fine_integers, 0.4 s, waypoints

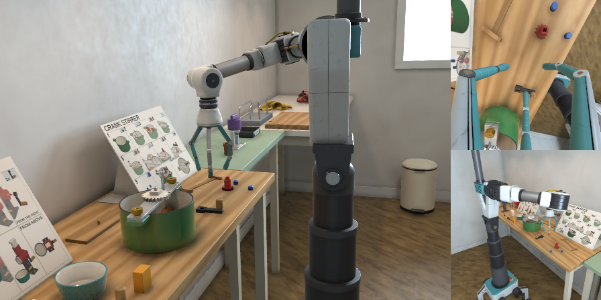R 395 -300 108, 0 1 -100, -95 31 0, 85, tips 0 -49 199, 42 25 199, -42 24 200. Base. Camera -14 1135 542, 24 -94 -24, -97 -23 -4
39456,-30028,10770,-18445,25359,77,8477,0,-4869,19941,4222,2478,19948,-4212,2449,19960,0,0,0

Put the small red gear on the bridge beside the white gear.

36921,-40914,8128,-18443,25387,26,8509,0,-4863,19945,4270,2433,19966,-4168,2467,19950,-2,4,2
